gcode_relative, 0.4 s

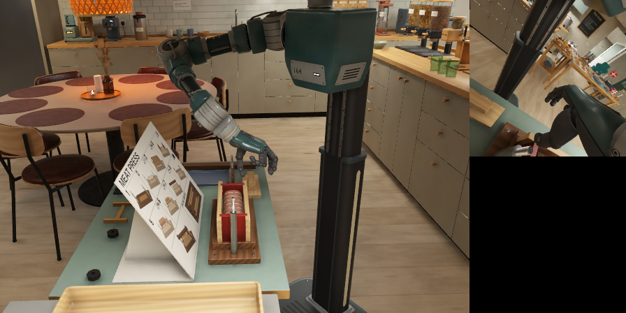R 264 -15 129, -9 7 -99, -83 54 11, 67, tips 15 6 124, 24 87 125, 6 88 125, -10 40 66, -21 39 60. Base. Camera 913 835 622, -52 -77 -38, -82 57 -2

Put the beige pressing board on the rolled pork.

G91 G1 X-55.5 Y-77.0 Z-31.2 A-2.2 B-3.3 C-0.7 S66.9
